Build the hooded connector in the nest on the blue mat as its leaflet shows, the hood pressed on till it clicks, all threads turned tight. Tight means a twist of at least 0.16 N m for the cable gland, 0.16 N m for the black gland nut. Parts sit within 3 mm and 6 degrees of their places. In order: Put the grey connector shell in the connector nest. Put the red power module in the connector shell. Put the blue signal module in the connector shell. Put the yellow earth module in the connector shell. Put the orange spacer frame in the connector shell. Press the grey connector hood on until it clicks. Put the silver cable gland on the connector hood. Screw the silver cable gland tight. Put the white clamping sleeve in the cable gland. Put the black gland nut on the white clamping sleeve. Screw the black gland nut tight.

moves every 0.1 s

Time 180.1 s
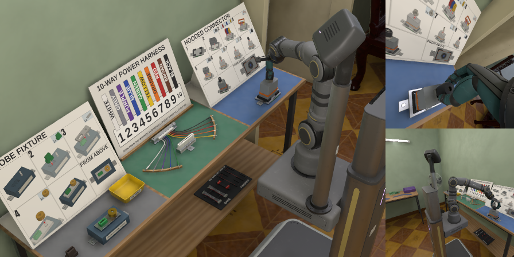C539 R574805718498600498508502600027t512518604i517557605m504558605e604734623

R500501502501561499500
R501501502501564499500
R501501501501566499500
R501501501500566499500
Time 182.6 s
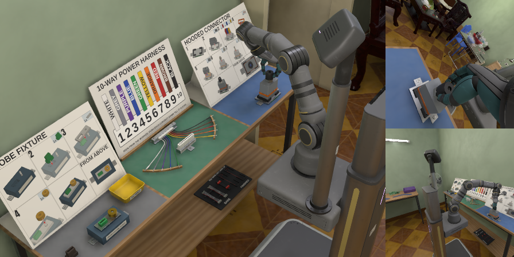C539 R575805718500600501598500478028t514517605i517558605m503558605e585746652

R498500501500443500500t499498500i500501500m500502500
R498499500500438500500t499498500i500502500m500502500
R499499500500437500500t500496500i500503500m500504500
R499499499500438500500t500497500i500506500m500506500
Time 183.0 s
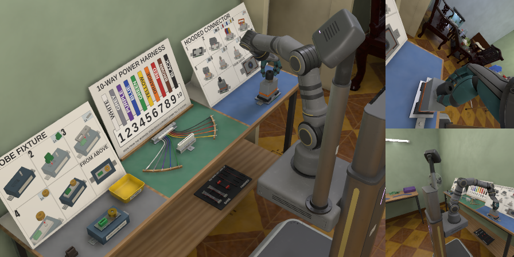C539 R574805718499600500587501549034t514514605i517560606m503561606e593738638

R499499499500438500500t499500500i500504500m500504500
R499499499500439500500
R499499500500441500500
R500499500500443501500
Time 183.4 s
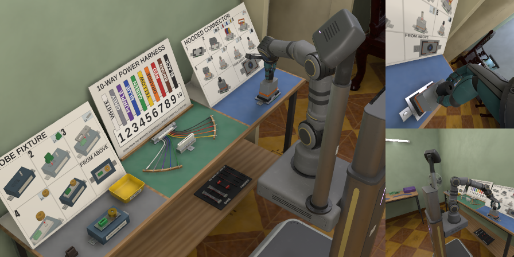C539 R574805717500600499529501596038t513514605i517564606m503565606e602734625

R500499500500447501500i501500500
R501499501501451501500
R501499501501453501500
R501499501500453501500
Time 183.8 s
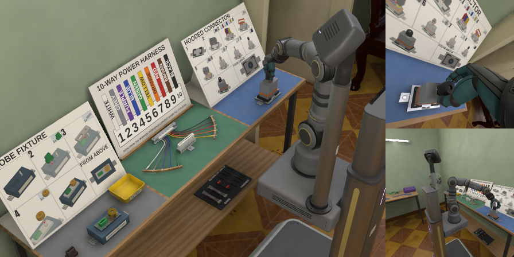C539 R574805717501600499467501595038t513514605i518564606m503565606e606734622

R500499501500451501500
R499499502500448501500
R499498502501443501500
R499498502500440501500
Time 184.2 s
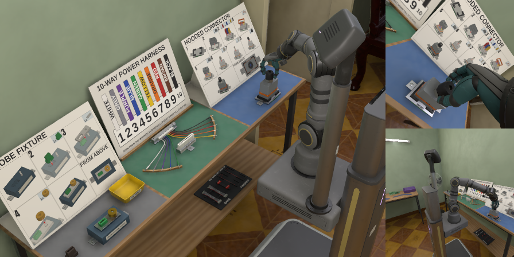C539 R575805717501600499418501557038t513514605i518564606m503565606e603735630

R499499501500437501500
R500500501499437501500
R500500500499437501500
R501501500499441500500
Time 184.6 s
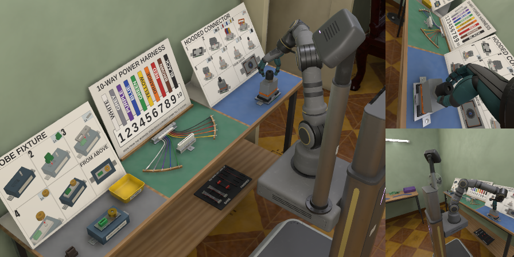C539 R574804717501600501401501484038t513514605i518564606m503565606e596741648

R501501500499447500500
R501501500499461500500
R500500500499478500500
hold
